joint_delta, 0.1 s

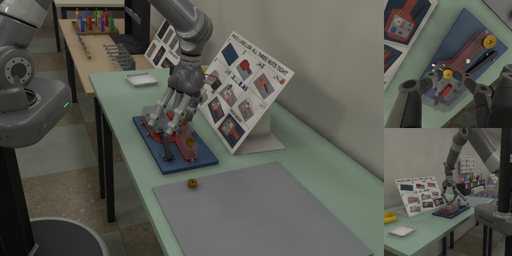R joints -63 30 -56 113 14 63 91, 521 140 946, -1 0 -100, -47 -88 0, 20, tips 0 -23 176, 30 123 158, 0 21 178, -30 126 155. Torso joints 718. Base. Camera 608 -770 1450, -6 86 -51, 99 12 9

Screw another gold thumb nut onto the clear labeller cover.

R446552416501562538709485t500508498i500504496m500488496r500500500 B500500500
